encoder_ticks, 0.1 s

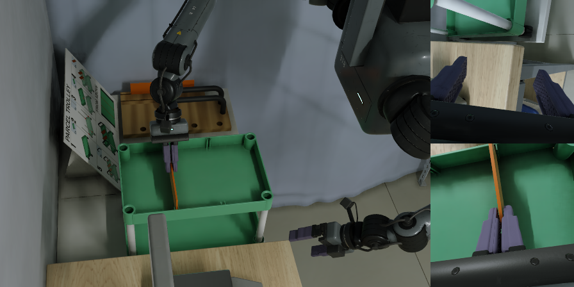R joints 88 28 -108 89 -43 13 -116, 522 -13 310, 0 53 -85, 100 1 1, 7. L joints -65 -1 11 131 -33 -16 99, 191 190 186, 66 -36 -66, -69 8 -72, 94. Torso joints 588. Base. Camera 647 996 1519, -16 -66 -74, -98 17 6
3045,2364,824,3064,1560,2193,724,7,1314,2038,2177,3533,1668,1861,3177,94,588,0,0,2048

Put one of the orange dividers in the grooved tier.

3041,2363,822,3060,1563,2193,719,0,1314,2038,2177,3533,1668,1861,3178,94,588,0,0,2048
